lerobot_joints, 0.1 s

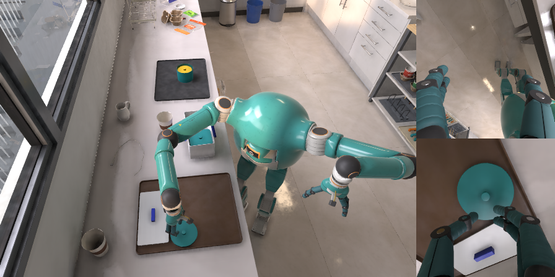R joints 110 51 -71 68 92 -92 38, 631 -181 880, 0 2 -100, 100 4 0, 26, tips 0 -22 145, 12 21 147, -12 21 146. L joints 127 104 -66 121 -58 108 -38, 362 325 1064, 0 0 -100, 0 -100 0, 126, tips 0 75 145, 12 -74 147, -12 -74 147. Torso joints 384. Base. Camera 1028 172 2025, -59 -30 -75, -46 89 0
{"right_j1.pos": 109.7, "right_j2.pos": 51.4, "right_j3.pos": -71.0, "right_j4.pos": 67.7, "right_j5.pos": 92.1, "right_j6.pos": -92.3, "right_j7.pos": 38.1, "right_grip.pos": 21, "right_thumb_x.pos": 0.0, "right_thumb_y.pos": -21.9, "right_thumb_z.pos": 145.2, "right_index_x.pos": 11.5, "right_index_y.pos": 21.4, "right_index_z.pos": 146.5, "right_middle_x.pos": -11.5, "right_middle_y.pos": 21.3, "right_middle_z.pos": 146.4, "left_j1.pos": 126.6, "left_j2.pos": 104.1, "left_j3.pos": -65.8, "left_j4.pos": 121.0, "left_j5.pos": -58.3, "left_j6.pos": 107.6, "left_j7.pos": -38.2, "left_grip.pos": 100, "left_thumb_x.pos": 0.0, "left_thumb_y.pos": 75.1, "left_thumb_z.pos": 145.4, "left_index_x.pos": 11.5, "left_index_y.pos": -74.1, "left_index_z.pos": 146.5, "left_middle_x.pos": -11.5, "left_middle_y.pos": -74.1, "left_middle_z.pos": 146.5, "t1.pos": 383.8, "forward.pos": 0.0, "left.pos": 0.0, "turn_left.pos": 0.0}

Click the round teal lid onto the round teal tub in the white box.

{"right_j1.pos": 109.3, "right_j2.pos": 48.9, "right_j3.pos": -71.1, "right_j4.pos": 67.6, "right_j5.pos": 91.3, "right_j6.pos": -91.5, "right_j7.pos": 40.3, "right_grip.pos": 21, "right_thumb_x.pos": 0.0, "right_thumb_y.pos": -22.0, "right_thumb_z.pos": 145.2, "right_index_x.pos": 11.5, "right_index_y.pos": 21.4, "right_index_z.pos": 146.5, "right_middle_x.pos": -11.5, "right_middle_y.pos": 21.4, "right_middle_z.pos": 146.3, "left_j1.pos": 126.7, "left_j2.pos": 104.0, "left_j3.pos": -65.8, "left_j4.pos": 121.0, "left_j5.pos": -58.3, "left_j6.pos": 107.6, "left_j7.pos": -38.1, "left_grip.pos": 100, "left_thumb_x.pos": 0.0, "left_thumb_y.pos": 75.1, "left_thumb_z.pos": 145.4, "left_index_x.pos": 11.5, "left_index_y.pos": -74.1, "left_index_z.pos": 146.5, "left_middle_x.pos": -11.5, "left_middle_y.pos": -74.1, "left_middle_z.pos": 146.5, "t1.pos": 383.7, "forward.pos": 0.0, "left.pos": 0.0, "turn_left.pos": 0.0}
